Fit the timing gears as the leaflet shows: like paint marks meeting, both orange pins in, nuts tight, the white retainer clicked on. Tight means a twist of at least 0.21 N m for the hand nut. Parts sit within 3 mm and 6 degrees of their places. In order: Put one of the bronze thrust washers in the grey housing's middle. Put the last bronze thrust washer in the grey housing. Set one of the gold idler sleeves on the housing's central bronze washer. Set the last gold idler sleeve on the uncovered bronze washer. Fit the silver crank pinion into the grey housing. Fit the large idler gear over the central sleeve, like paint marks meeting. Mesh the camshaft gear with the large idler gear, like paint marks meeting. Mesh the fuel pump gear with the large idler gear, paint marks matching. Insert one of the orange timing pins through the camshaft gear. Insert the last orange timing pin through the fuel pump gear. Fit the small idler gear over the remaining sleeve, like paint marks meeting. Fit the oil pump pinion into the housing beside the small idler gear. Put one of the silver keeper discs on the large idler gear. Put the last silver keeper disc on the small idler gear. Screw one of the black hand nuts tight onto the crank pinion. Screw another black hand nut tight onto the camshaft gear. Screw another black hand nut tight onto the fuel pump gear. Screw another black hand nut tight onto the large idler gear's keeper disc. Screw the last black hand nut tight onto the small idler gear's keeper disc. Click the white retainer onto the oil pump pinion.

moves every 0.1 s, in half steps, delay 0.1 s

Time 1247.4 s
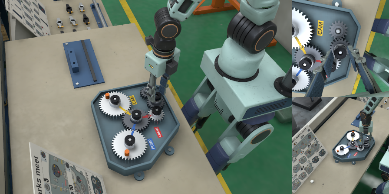C549 R524679410500600500572500570041e570535416

hold
hold
hold
R500500500500500500478
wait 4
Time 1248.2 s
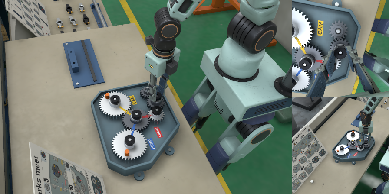C549 R524679410500600500572500570032e570535416

hold
hold
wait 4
R500500500500500500515
R500500500500500500509
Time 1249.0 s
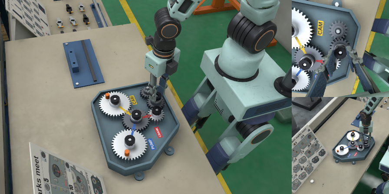C549 R524679410500600500572500570031e570535416

hold
hold
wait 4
R500500500500500500478
hold
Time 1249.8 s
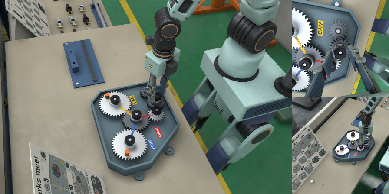C549 R524679410500600500572500570040e570535416

hold
hold
hold
hold
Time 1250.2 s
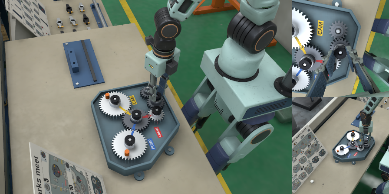C549 R524679410500600500572500570032e570535416

hold
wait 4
R500500500500500500514
R500500500500500500509
hold
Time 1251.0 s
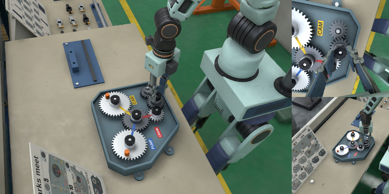C549 R524679410500600500572500570039e570535416

hold
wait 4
R500500500500500500478
hold
hold
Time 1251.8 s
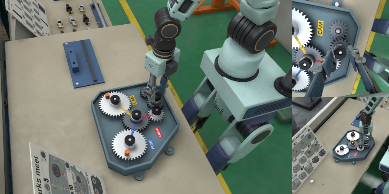C549 R524679410500600500572500570040e570535416

hold
hold
hold
hold
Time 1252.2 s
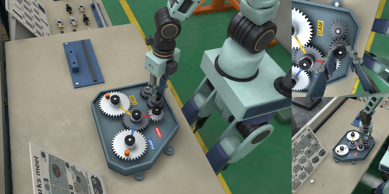C549 R524679410500600500572500570032e570535416

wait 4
R500500500500500500515
R500500500500500500509
hold
hold
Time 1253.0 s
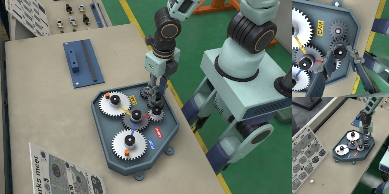C549 R524679410500600500572500570041e570535416

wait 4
R500500500500500500478
hold
hold
hold
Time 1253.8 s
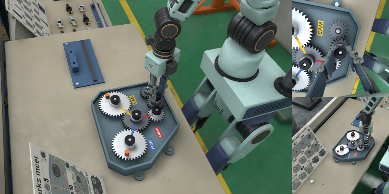C549 R524679410500600500572500570032e570535416

hold
hold
hold
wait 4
R500500500500500500515
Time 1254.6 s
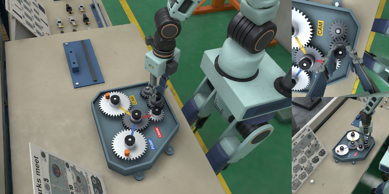C549 R524679410500600500572500570031e570535416

R500500500500500500509
hold
hold
hold
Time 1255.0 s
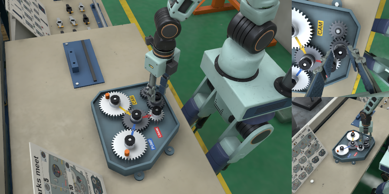C549 R524679410500600500572500570040e570535416

hold
hold
hold
R500500500500500500478
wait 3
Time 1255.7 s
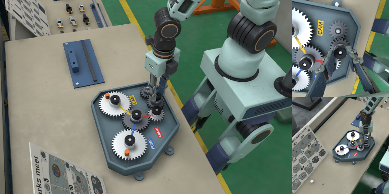C549 R524679410500600500572500570032e570535416

hold
hold
hold
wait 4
R500500500500500500514
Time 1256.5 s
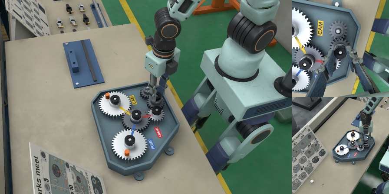C549 R524679410500600500572500570031e570535416

R500500500500500500509
hold
hold
hold
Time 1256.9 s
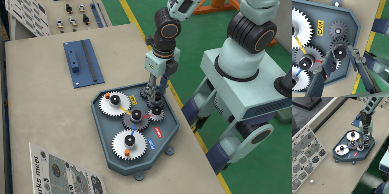C549 R524679410500600500572500570041e570535416

hold
hold
hold
R500500500500500500478
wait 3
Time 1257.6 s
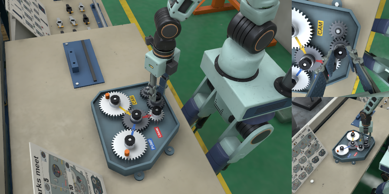C549 R524679410500600500572500570032e570535416

hold
hold
hold
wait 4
R500500500500500500514
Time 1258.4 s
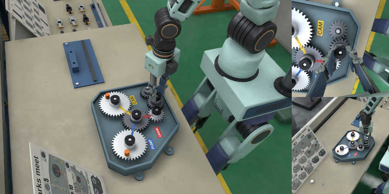C549 R524679410500600500572500570031e570535416

R500500500500500500509
hold
hold
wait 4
R500500500500500500478
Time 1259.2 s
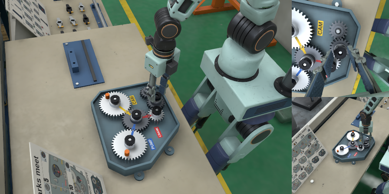C549 R524679410500600500572500570040e570535416

hold
hold
hold
hold
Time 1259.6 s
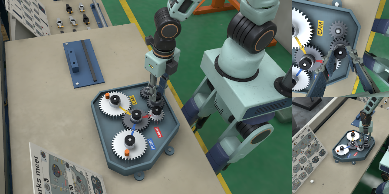C549 R524679410500600500572500570032e570535416

hold
hold
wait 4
R500500500500500500515
R500500500500500500509
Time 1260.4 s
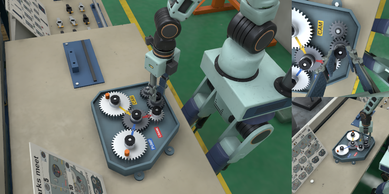C549 R524679410500600500572500570032e570535416

hold
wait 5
R500500500500500500478
hold
hold
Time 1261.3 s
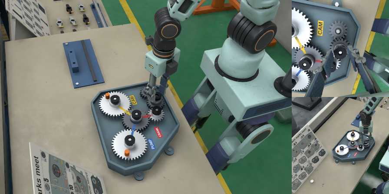C549 R524679410500600500572500570040e570535416

hold
hold
hold
hold
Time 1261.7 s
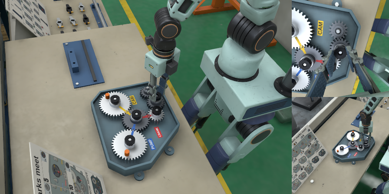C549 R524679410500600500572500570032e570535416

hold
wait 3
R500500500500500500515
R500500500500500500509
hold
